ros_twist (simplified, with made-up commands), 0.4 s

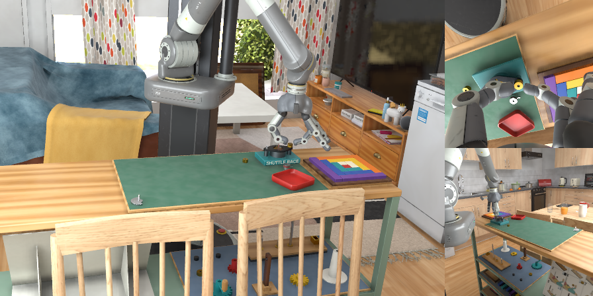R 267 513 908, 0 0 -100, -24 97 0, 16, tips 0 -21 158, 30 124 158, 0 18 160, -30 118 163. Base. Camera 1932 750 1494, -90 -26 -35, -29 95 6

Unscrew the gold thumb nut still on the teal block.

twist: {linear: {x: 0.001, y: -0.001, z: 0.002}, angular: {x: -0.01, y: 0.00, z: -2.05}}
gripper: {position: 0.016}
thumb: {thumb_x: 0.000, thumb_y: 0.000, thumb_z: 0.000}
index: {index_x: 0.000, index_y: 0.000, index_z: 0.000}
middle: {middle_x: 0.000, middle_y: 0.000, middle_z: 0.000}
ring: {ring_x: 0.000, ring_y: 0.003, ring_z: -0.003}
cmd_vel: {linear: {x: 0.000, y: 0.000}, angular: {z: 0.000}}
